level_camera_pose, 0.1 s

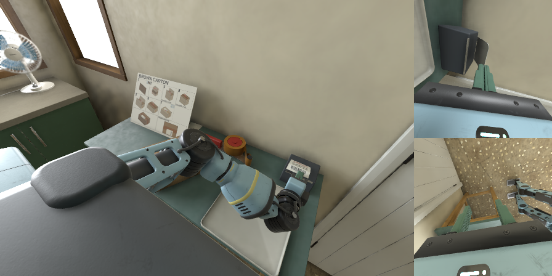R 478 437 57, 1 100 1, -56 1 -83, 55. L 332 497 381, 61 11 78, 6 -99 10, 0. Base. Head 35 40. Camera 621, 0 64 76, 100 0 0
R620609264501600501444501417055 L583624345561511578506401510000 B500500500 E500500

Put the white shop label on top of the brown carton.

L572621348564511576506401509000
